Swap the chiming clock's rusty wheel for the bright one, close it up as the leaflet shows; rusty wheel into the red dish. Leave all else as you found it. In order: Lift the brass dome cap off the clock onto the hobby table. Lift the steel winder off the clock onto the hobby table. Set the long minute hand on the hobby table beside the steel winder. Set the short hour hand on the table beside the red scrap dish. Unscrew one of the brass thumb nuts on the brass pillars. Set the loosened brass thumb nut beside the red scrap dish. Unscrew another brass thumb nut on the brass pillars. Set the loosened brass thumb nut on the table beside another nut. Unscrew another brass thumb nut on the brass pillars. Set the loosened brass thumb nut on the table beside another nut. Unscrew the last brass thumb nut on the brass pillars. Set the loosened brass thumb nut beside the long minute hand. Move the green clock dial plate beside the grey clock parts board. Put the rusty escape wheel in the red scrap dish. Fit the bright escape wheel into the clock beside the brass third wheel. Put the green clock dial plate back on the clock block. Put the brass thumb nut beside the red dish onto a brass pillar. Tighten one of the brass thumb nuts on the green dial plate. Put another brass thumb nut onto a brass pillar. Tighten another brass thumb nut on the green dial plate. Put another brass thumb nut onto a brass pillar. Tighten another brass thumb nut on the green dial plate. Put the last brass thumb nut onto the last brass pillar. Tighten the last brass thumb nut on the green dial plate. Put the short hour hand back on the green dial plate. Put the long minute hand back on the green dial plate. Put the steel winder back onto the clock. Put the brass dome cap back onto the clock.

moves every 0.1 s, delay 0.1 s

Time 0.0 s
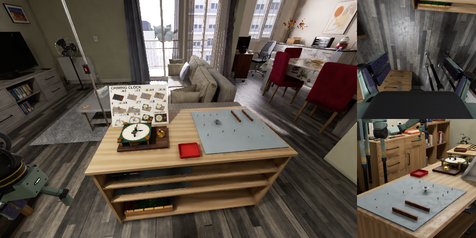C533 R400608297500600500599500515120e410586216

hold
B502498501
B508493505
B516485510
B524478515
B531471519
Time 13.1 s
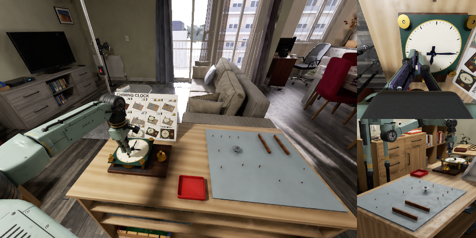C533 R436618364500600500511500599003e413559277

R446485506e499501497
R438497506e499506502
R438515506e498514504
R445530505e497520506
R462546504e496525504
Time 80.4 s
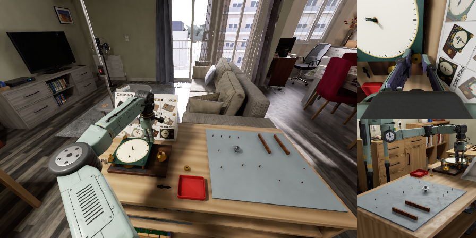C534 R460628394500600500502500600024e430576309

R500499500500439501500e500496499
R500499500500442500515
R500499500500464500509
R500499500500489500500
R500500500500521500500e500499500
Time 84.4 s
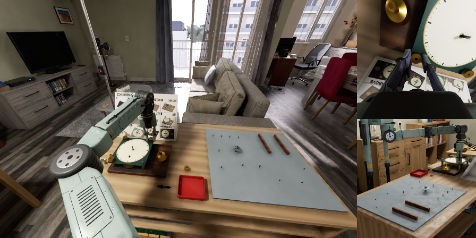C534 R459628394500600500405500468024e430578309

R500500500500439500490e500497500
R501500500500440500500
R501500500500439500500
R501500500500439500500e500499500
R501500500500440500500
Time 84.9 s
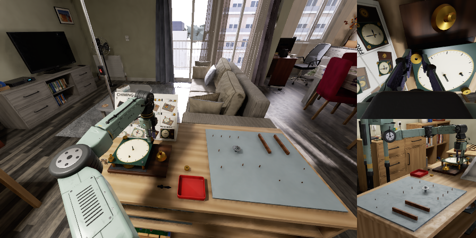C533 R459628394500600500485500401024e430578309

R501500501500439500500e501497501
R501500501500440500500
R501500501500439500500e500498499
R500500501500439500500
R500500501500438500500e500497499
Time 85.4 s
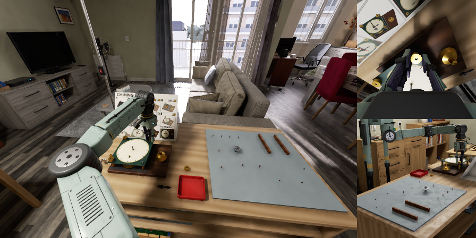C533 R460628393500600500581500441024e430577309

R500500501500439500500
R500500501500440500500
R500500501500440500500e500500500
R500500501500439500500
R499500501501439500500e499498499
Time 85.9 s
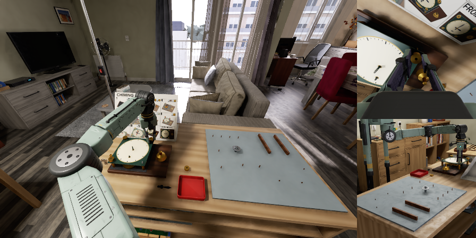C533 R460628394500600500590500544024e430578309

R499500501500439500500
R499500501500439500500e500496499
R499500501500439500500
R499500501500440500500e500498500
R499500500500440500500
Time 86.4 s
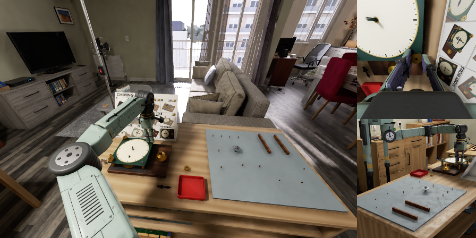C533 R460628394500600500502500600024e430576309

R499500500500439501500e500496499
R499500500500443501514
R499500500500463500509
R500500500500488500500
R500500500500520500500e500498500
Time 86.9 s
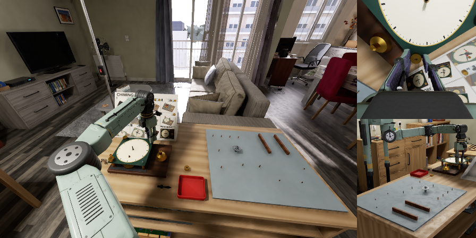C534 R459627394500600500425500566033e430575309

R501500500500544500500
R500500500500554500500
R500500500500557500500e500501500
R500500500500557500500
R500500500500558500500e500501500
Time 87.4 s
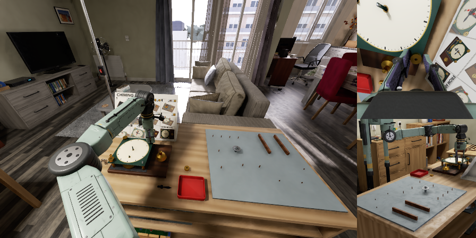C534 R460628394500600500485500599033e430576309

R501500500500557500500
R501500500500557500500e500501500
R501500500500558500500
R500500500500557500500e500498499
R500500500500557500500
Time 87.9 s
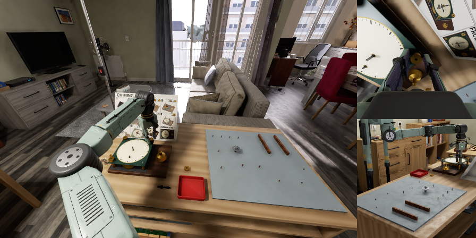C533 R460628394500600500583500555033e430577309

R499500500500557500500
R500500500500557500500e500499500
R500500499500557500500
R500499499500557500500
R500500500500557500500e500501500
